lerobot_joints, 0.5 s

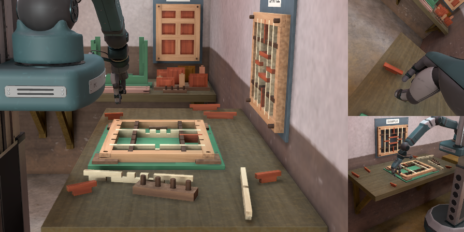R joints -84 65 65 22 0, 115 692 83, -1 -17 -99, 9 98 -17, 12, tips 15 28 125, 15 66 126, 6 43 74. Torso joints 717. Base. Camera 312 -989 413, 0 97 -22, 100 0 1
{"j1.pos": -84.2, "j2.pos": 65.0, "j3.pos": 65.5, "j4.pos": 22.4, "j5.pos": -0.4, "grip.pos": 12, "thumb_x.pos": 14.9, "thumb_y.pos": 27.9, "thumb_z.pos": 124.6, "index_x.pos": 15.5, "index_y.pos": 65.8, "index_z.pos": 125.6, "middle_x.pos": 6.5, "middle_y.pos": 43.4, "middle_z.pos": 74.0, "t1.pos": 716.8, "forward.pos": 0.0, "left.pos": 0.0, "turn_left.pos": 0.0}

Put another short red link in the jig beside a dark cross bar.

{"j1.pos": -87.2, "j2.pos": 72.3, "j3.pos": 58.2, "j4.pos": 11.5, "j5.pos": -17.0, "grip.pos": 12, "thumb_x.pos": 14.4, "thumb_y.pos": 27.5, "thumb_z.pos": 124.7, "index_x.pos": 15.2, "index_y.pos": 66.2, "index_z.pos": 125.7, "middle_x.pos": 6.5, "middle_y.pos": 43.0, "middle_z.pos": 73.7, "t1.pos": 716.9, "forward.pos": -0.1, "left.pos": 0.0, "turn_left.pos": 0.0}
